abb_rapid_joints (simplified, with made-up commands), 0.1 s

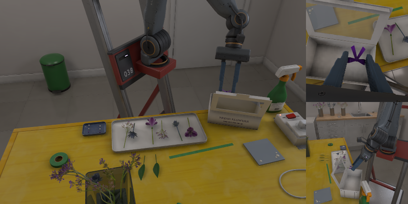R joints -4 -1 131 -43 47 -80, 500 -107 140, 21 -49 -85, -92 -39 0, 40. Torso joints 568. Camera 744 -954 707, -47 64 -61, 81 59 0
MoveAbsJ [-3.8,-1.2,130.9,-42.9,47.3,-80.4], v10, fine, tool0;
g_MoveTo 39.7;
Set_torso [568.2];

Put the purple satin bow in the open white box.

MoveAbsJ [-4.3,0.1,131.5,-44.1,45.9,-78.1], v150, fine, tool0;
g_MoveTo 38.8;
